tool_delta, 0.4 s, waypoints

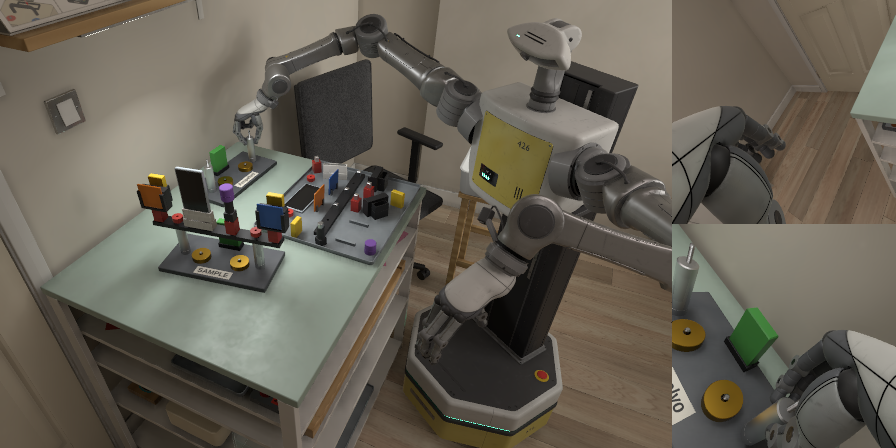R -292 774 1479, 0 100 0, -100 0 2, 18, tips 16 33 134, 25 67 135, 7 68 134, -11 44 70. L 197 639 535, 0 100 0, 86 0 51, 104, tips 9 10 133, 25 -112 135, 6 -113 135, -11 -113 131. Base. Camera 872, 0 61 79, 100 0 0

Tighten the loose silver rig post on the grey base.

R500501500501501533484t504537484i497481492m499484493r500500496 L500500500 B500500500
